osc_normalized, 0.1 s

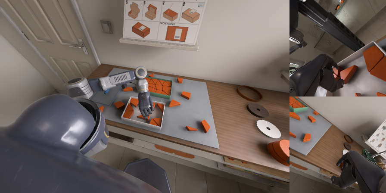R 383 -378 171, 0 0 -100, 98 18 0, 21, tips 15 21 124, 15 72 126, 6 44 74, -10 40 66, -22 39 59. L 349 189 69, 2 -29 -96, 84 53 -14, 21, tips 15 -21 124, 15 -72 125, 6 -43 73, -10 -40 65, -21 -38 58. Base. Head 32 50. Camera 97 41 578, 54 34 -77, 53 -85 0

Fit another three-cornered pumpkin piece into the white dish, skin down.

[0.000, 0.000, 0.000, 0.000, 0.000, 0.000, 0.57, 0.000, 0.000, 0.000, 0.000, 0.000, 0.000, 0.000, 0.000, 0.000, 0.000, 0.000, 0.000, 0.000, 0.000, 0.000, 0.031, -0.026, 0.003, -0.059, 0.094, 0.000, 0.55, 0.000, 0.000, 0.000, 0.000, 0.000, 0.000, 0.000, 0.000, 0.000, 0.000, 0.000, 0.000, 0.000, 0.000, 0.000, 0.000, 0.000, 0.000, 0.000, 0.000]
